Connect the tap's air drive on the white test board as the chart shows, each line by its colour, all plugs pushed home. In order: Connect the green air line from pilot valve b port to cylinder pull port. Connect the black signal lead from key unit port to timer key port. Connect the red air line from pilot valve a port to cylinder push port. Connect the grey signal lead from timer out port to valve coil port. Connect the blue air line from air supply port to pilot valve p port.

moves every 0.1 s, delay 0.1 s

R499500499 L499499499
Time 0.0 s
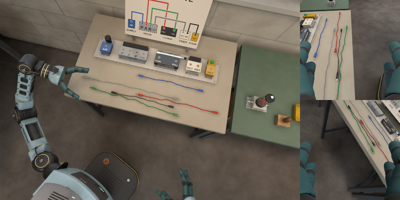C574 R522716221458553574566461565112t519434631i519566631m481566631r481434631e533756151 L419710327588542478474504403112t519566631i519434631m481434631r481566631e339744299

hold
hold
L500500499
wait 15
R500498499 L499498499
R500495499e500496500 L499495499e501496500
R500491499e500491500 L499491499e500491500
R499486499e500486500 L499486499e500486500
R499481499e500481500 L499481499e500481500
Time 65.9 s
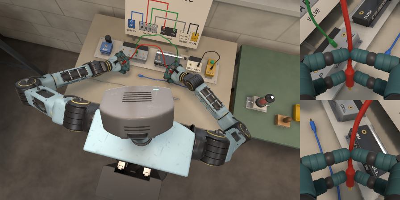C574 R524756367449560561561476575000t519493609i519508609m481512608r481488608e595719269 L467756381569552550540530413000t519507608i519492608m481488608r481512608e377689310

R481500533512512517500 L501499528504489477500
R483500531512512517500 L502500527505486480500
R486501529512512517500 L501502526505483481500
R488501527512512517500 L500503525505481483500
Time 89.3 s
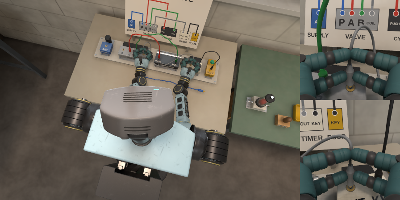C574 R563763386537500593593500463000t519495609i519508609m481511608r481489609e542735264 L489763404510500599599500490000t519507610i519494609m481489609r481511608e448735287

R500502500 L500502500
R500502500
R500503500 L500502500
R500503500 L500503500i500505497m500503499r500497499
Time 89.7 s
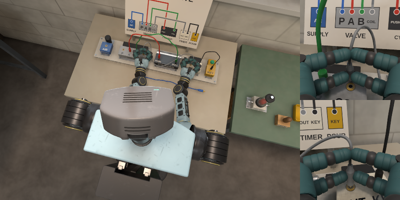C574 R563763387537500593593500463000t519495609i519508609m481511608r481489609e543735264 L489764404510500599599500490000t519507610i519494609m481492607r481508606e448735288

Lt500496498m500500501r500500501
hold
Lt500497498i500504498m500499501r500501501
Lt500496497
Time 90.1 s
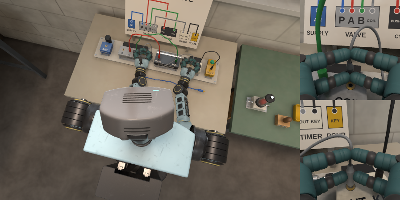C574 R563764387537500593593500463000t519495609i519508609m481511608r481489609e543735265 L489764404510500599599500490000t519507610i519494609m481493607r481507607e448735288

Li500505497m500501500r500499500
hold
L500499500
L500496500
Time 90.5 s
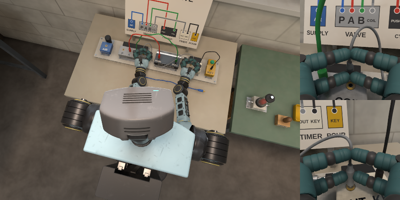C574 R563764387537500593593500463000t519495609i519508609m481511608r481489609e543735265 L489764405510500599599500490000t519507610i519494609m481492607r481507607e448735288

L500493500
L500489499
L500490499
L500492499t500497498i500504498m500499500r500501500
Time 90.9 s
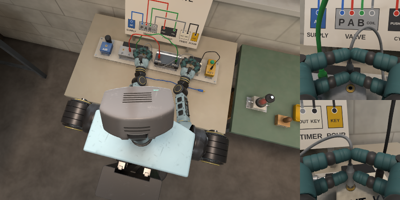C574 R563764387537500593593500463000t519495609i519508609m481511608r481489609e543735265 L489762405510500599599500490000t519507610i519494609m481493607r481507607e449735287

hold
hold
hold
R500503499t500505496i500492494m500493495r500507495 Lm500501500r500499500
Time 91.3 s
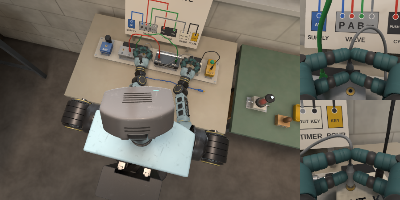C574 R563764387537500593593500463000t519495609i519508609m481511608r481489609e543735265 L489761405510500599599500490000t519507610i519493609m481492607r481508607e449735286

R500505499t500507495i500489492m500490493r500510493 Lt500496497i500505497
R500507499i500488491m500489492r500511492
R499509499
R500510499
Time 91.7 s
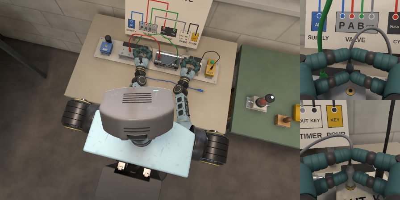C574 R563764387537500593593500463000t519495608i519507609m481511608r481490608e543735265 L489761404510500599599500490000t519507610i519494609m481492607r481507607e449735286

R500510499
Lm500501499
hold
R500503500
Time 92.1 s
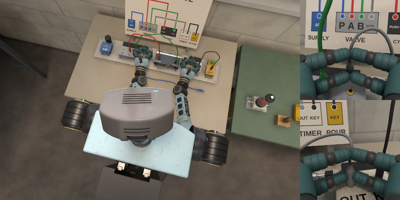C574 R563766387537500593593500463000t519495608i519507609m481511608r481490608e544735266 L489761404510499599599500490000t519507610i519494609m481492607r481507607e449735287

R500500500
hold
R500500499
R500500499
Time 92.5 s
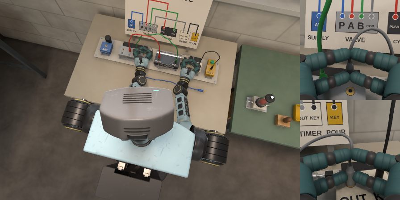C574 R563766387537501593593500463000t519495608i519507609m481511608r481490608e544735266 L489761405510500599599500490000t519507610i519494609m481493607r481507607e449735286

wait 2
Rt500507495m500490493
Rt500502497i500494494m500494495r500506495
Rt500493499i500504498m500502499r500498499
Rt500490500i500511500m500508501r500492501
Rt500488501i500513501m500509501r500491501
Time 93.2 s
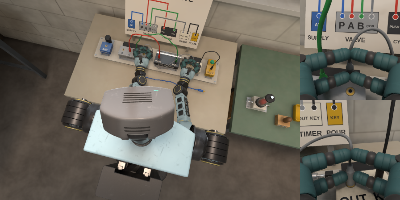C574 R563766387537500593593500463000t519493608i519508608m481512608r481489608e544735265 L489761405510500599599500490000t519507610i519494609m481493607r481507607e449735286

Rt500490501m500508501r500492501
Rt500495501i500505501m500503501r500496501
Ri500501500r500499500
R499499498
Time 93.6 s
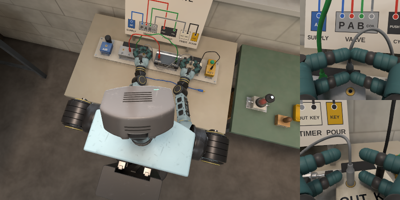C574 R563766387537500593593500463023t519481609i519520609m481520609r481480609e544735265 L489761405510500599599500490000t519507610i519494609m481493607r481507607e449735286

R497499493
R494498485
R491495475
R489492467
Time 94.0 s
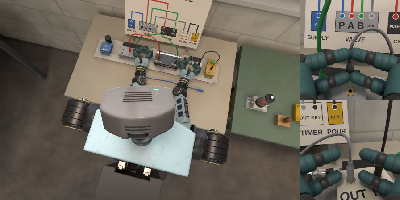C574 R562766384537500593593500463023t519481609i519520609m481520609r481480609e543736264 L489761405510500599599500490000t519507610i519494609m481493607r481507607e449735286

R487490459
R487488454
R487488454
R489489459
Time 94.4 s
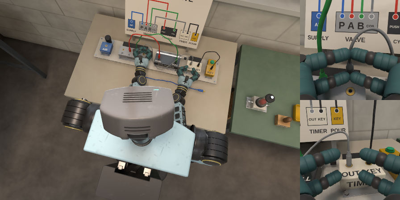C574 R558763372537501593593500463023t519481609i519520609m481520609r481480609e539736251 L489761405510500599599500490000t519507610i519494609m481493607r481507607e449735286

R493492472
R496496485
hold
hold
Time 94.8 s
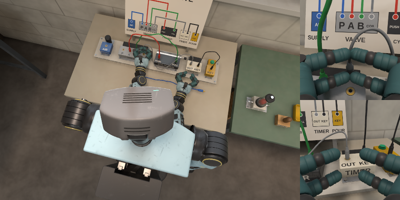C574 R555760363537501593593500463023t519481609i519520609m481520609r481480609e536734240 L489761405510500599599500490000t519507610i519494609m481493607r481507607e449735286

hold
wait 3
R500499498
hold
hold
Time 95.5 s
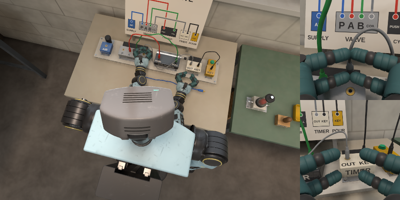C574 R555760363537500593593500463023t519481609i519520609m481520609r481480609e537734240 L489761405510500599599500490000t519507610i519494609m481493607r481507607e449735286

hold
hold
Le495500504
L500499499e485501509
Le474502516
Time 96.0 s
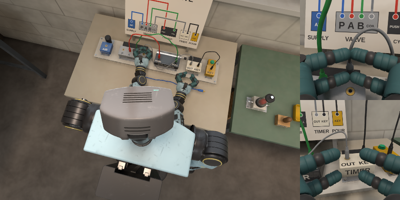C574 R555760363537500593593500463023t519481609i519520609m481520609r481480609e537734240 L489761405510500599599500490000t519507610i519494609m481493607r481507607e449735287

Le468501522
Le465499527
Le465495532
Le466492535
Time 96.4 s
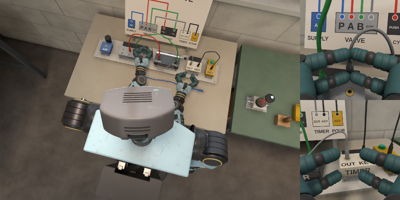C574 R555760363537500593593500463023t519481609i519520609m481520609r481480609e537734240 L489761405510499599599500490000t519507610i519494609m481493607r481507607e440736292

Le469488538
Le473485540
Le477482542
L499500500e482479543
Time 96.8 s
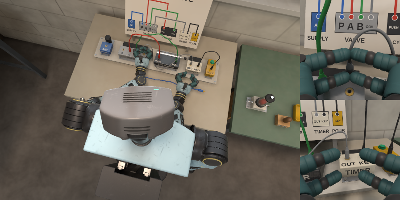C574 R555760363537500593593500463023t519481609i519520609m481520609r481480609e537734240 L489761404510499599599500490000t519507610i519494609m481493607r481507607e429732304

Le487476542
Le492474542
L499496498e493476535
L497489495
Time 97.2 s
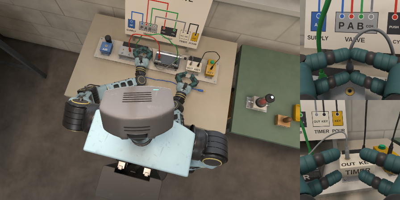C574 R555760363537500593593500463023t519481609i519520609m481520609r481480609e537734240 L489761404510499599599500490000t519507610i519494609m481493607r481507607e424725317

L496483492498503500500
L494483489495508501500
L493486487493513502500
L492489486491518503500
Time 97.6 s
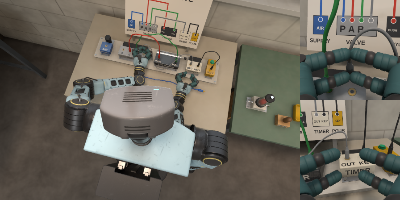C574 R555760363537500593593500463023t519481609i519520609m481520609r481480609e537734240 L488758403513502599599501487000t519507610i519494609m481493607r481507607e418720323

L492491484490520503500
L491492484489522504500
L491494483488523504500
L491495483488523504500
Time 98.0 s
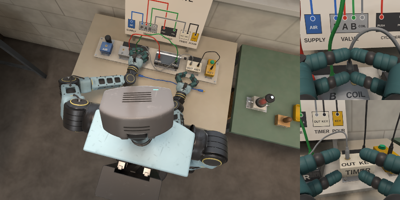C574 R555760363537500593593500463023t519481609i519520609m481520609r481480609e537734240 L485755398532513594595501467000t519507610i519494609m481493607r481507607e404713322

L491497483488523504500
L491497484488523503500
L491498484488523503500
L491498484488523503500t500496497i500506496m500501499r500499499e478470498
